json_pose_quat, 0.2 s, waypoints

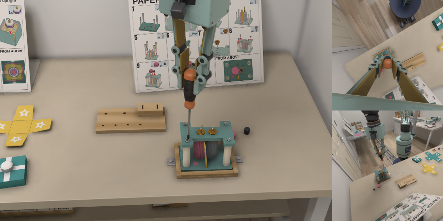R 498 -602 286, 0 0 -100, 61 79 0, 29. Base. Camera -322 -510 869, 77 -3 -63, -5 -100 0
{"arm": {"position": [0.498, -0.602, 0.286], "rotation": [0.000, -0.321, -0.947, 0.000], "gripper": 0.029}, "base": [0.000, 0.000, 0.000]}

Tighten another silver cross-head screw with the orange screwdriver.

{"arm": {"position": [0.500, -0.600, 0.287], "rotation": [0.000, -0.158, -0.987, 0.000], "gripper": 0.020}}
